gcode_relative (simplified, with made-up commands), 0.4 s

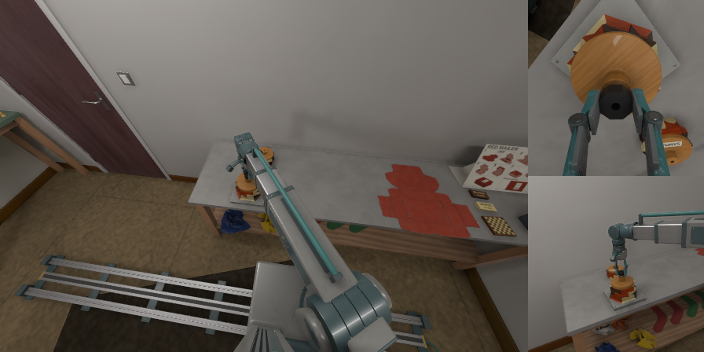R 577 341 161, 0 0 -100, 65 76 0, 35. Base. Camera 28 180 899, 60 8 -80, 14 -99 0

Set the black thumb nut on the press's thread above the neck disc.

G91 G1 X0.0 Y-0.3 Z-0.2 A0.0 B0.0 C-49.8 S0.2
